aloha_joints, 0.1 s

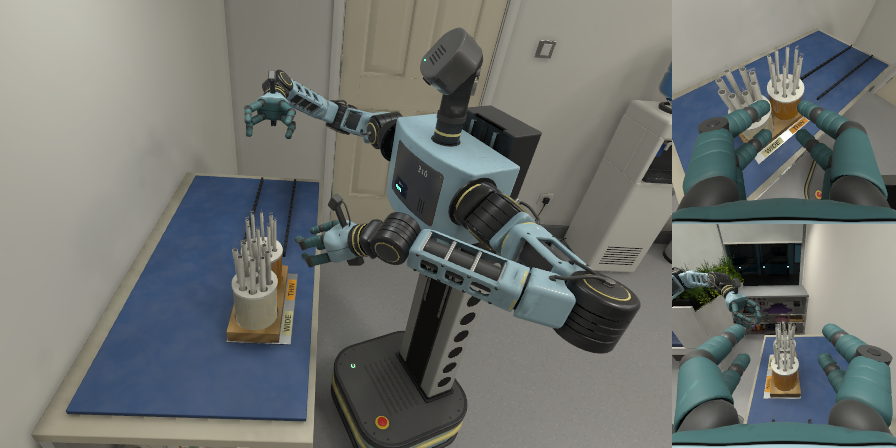R joints -4 73 30 121 141 -56 46, 423 -214 384, 37 92 -14, 93 -38 -1, 80, tips 18 -48 131, 19 48 131, -19 48 131, -19 -48 131. L joints 132 80 -122 135 -64 34 -107, 423 106 263, 38 -76 -53, -89 -45 0, 27, tips 19 21 131, 19 -22 131, -19 -22 131, -19 22 131. Torso joints 681. Base. Camera 668 727 795, -35 -73 -58, -92 39 7
[2.297, 1.395, -2.133, 2.362, -1.125, 0.600, -1.871, 0.24, 0.019, 0.021, 0.131, 0.019, -0.022, 0.131, -0.019, -0.022, 0.131, -0.019, 0.022, 0.131, -0.072, 1.278, 0.529, 2.115, 2.469, -0.979, 0.803, 0.71, 0.018, -0.048, 0.131, 0.019, 0.048, 0.131, -0.019, 0.048, 0.131, -0.019, -0.048, 0.131, 0.681, 0.000, 0.000, 0.000]

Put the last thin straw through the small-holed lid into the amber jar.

[2.298, 1.394, -2.133, 2.362, -1.127, 0.600, -1.870, 0.24, 0.019, 0.021, 0.131, 0.019, -0.023, 0.131, -0.019, -0.022, 0.131, -0.019, 0.022, 0.131, -0.069, 1.276, 0.531, 2.111, 2.470, -0.985, 0.803, 0.72, 0.019, -0.048, 0.131, 0.019, 0.048, 0.131, -0.019, 0.048, 0.131, -0.019, -0.048, 0.131, 0.681, 0.000, 0.000, 0.000]
